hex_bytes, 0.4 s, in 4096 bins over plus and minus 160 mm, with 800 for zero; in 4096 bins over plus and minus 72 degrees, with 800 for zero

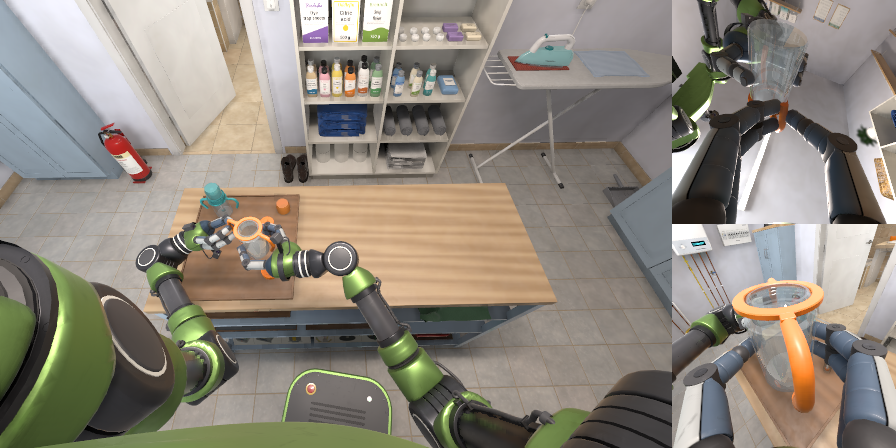R -203 616 345, -78 24 59, 61 3 79, 51, tips 0 -34 145, 12 33 146, -12 34 146. L -261 609 374, 89 -45 -8, 17 18 97, 4, tips 0 10 145, 12 -11 147, -12 -12 146. Base. Camera 907, 0 84 54, 100 0 0

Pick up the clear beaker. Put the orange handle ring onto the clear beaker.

800800800800800800B6680080080080080080080080080086B80E7CC800800800FFF800800800800800800800800800800800800
